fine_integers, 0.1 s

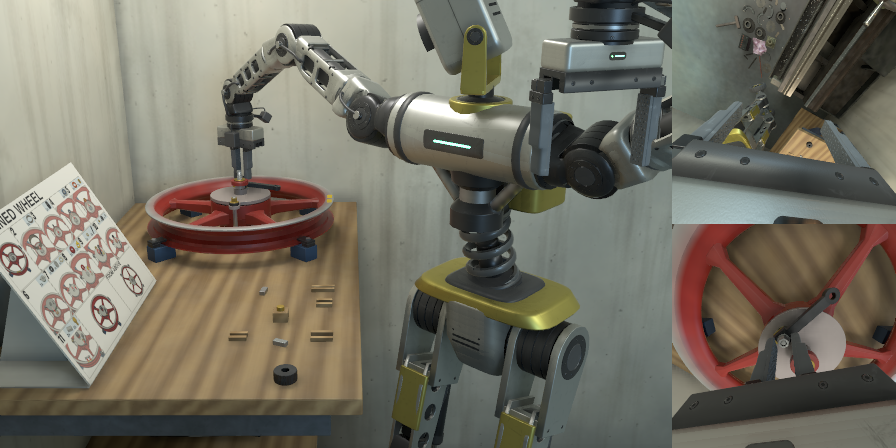R -24 -750 145, 0 0 -100, -27 96 0, 21. L 340 350 433, 0 0 -100, 89 -46 0, 110. Base. Camera 1047 701 616, -66 -68 -32, -72 70 -1
-2424,-75016,14506,4277,-31111,7,2114,33997,35031,43267,26842,16275,-58,11000,0,0,0

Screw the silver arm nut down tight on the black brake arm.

-2419,-75033,14452,11800,-29105,11,2114,33993,35023,43271,26842,16275,-53,11000,-16,0,-2
